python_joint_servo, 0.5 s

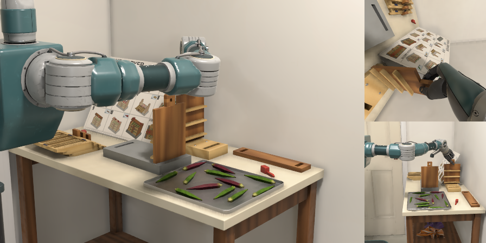R joints 87 13 -82 61 86 -43 -58, 743 103 982, 65 0 -76, -1 100 -1, 6, tips 16 39 125, 22 60 125, 4 60 125, -10 40 66, -22 39 59. Torso joints 634. Base. Camera -612 -1093 1342, 72 65 -25, 67 -74 0
arm.servo_j([1.517, 0.225, -1.435, 1.063, 1.506, -0.743, -1.018])
arm.gripper.move(0.006)
arm.move_thumb(0.016, 0.039, 0.125)
arm.move_index(0.022, 0.060, 0.125)
arm.move_middle(0.004, 0.060, 0.125)
arm.move_ring(-0.010, 0.040, 0.066)
arm.move_little(-0.022, 0.039, 0.059)
torso.move(0.634)
base.move(0.000, 0.000, 0.000)

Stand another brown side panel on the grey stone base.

arm.servo_j([1.558, 0.235, -1.407, 1.073, 1.521, -0.794, -1.013])
arm.gripper.move(0.000)
arm.move_thumb(0.018, 0.065, 0.114)
arm.move_index(0.021, 0.050, 0.122)
arm.move_middle(0.004, 0.048, 0.119)
